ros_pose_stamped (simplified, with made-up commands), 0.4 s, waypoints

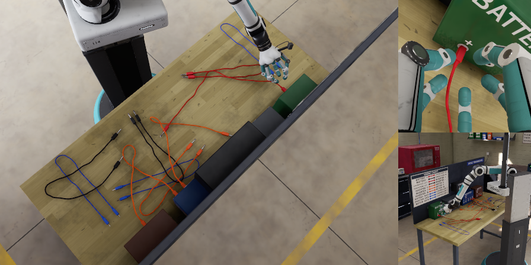R 396 645 102, 73 28 -62, 16 -96 -25, 45, tips 0 -31 147, 29 -9 147, 18 25 146, -18 25 147, -30 -10 146. Base. Camera 869 15 1351, -27 15 -95, 37 93 4
pose: {position: {x: 0.3958, y: 0.6452, z: 0.1024}, orientation: {x: -0.900, y: -0.020, z: -0.411, w: 0.147}}
gripper: {position: 0.0452}
thumb: {thumb_x: 0.0000, thumb_y: -0.0306, thumb_z: 0.1466}
index: {index_x: 0.0290, index_y: -0.0093, index_z: 0.1467}
middle: {middle_x: 0.0178, middle_y: 0.0246, middle_z: 0.1464}
ring: {ring_x: -0.0179, ring_y: 0.0250, ring_z: 0.1469}
little: {little_x: -0.0295, little_y: -0.0100, little_z: 0.1465}
base: {forward: 0.0000, left: 0.0000, turn_left: 0.000}

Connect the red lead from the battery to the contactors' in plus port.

pose: {position: {x: 0.3817, y: 0.5014, z: 0.1151}, orientation: {x: -0.894, y: 0.156, z: -0.417, w: 0.059}}
gripper: {position: 0.0450}
thumb: {thumb_x: 0.0000, thumb_y: -0.0299, thumb_z: 0.1461}
index: {index_x: 0.0284, index_y: -0.0097, index_z: 0.1468}
middle: {middle_x: 0.0180, middle_y: 0.0247, middle_z: 0.1463}
ring: {ring_x: -0.0181, ring_y: 0.0251, ring_z: 0.1468}
little: {little_x: -0.0297, little_y: -0.0100, little_z: 0.1465}
base: {forward: 0.0001, left: 0.0001, turn_left: 0.000}
